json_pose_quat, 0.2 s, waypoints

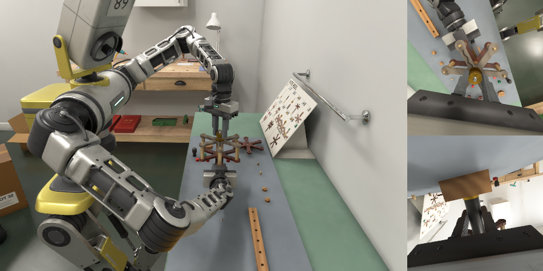R 411 116 844, 0 99 -14, -100 0 0, 29. L 411 117 985, 0 0 -100, -78 63 0, 29. Base. Camera 383 -716 1386, -3 90 -44, 100 4 0
{"right": {"position": [0.411, 0.116, 0.844], "rotation": [0.462, -0.535, 0.535, 0.463], "gripper": 0.029}, "left": {"position": [0.411, 0.117, 0.985], "rotation": [0.000, 0.429, -0.903, -0.002], "gripper": 0.029}, "base": [0.000, 0.000, 0.000]}

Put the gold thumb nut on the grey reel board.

{"right": {"position": [0.412, 0.115, 0.844], "rotation": [0.461, -0.538, 0.533, 0.462], "gripper": 0.000}, "left": {"position": [0.411, 0.117, 0.988], "rotation": [0.001, 0.632, -0.775, -0.001], "gripper": 0.000}}
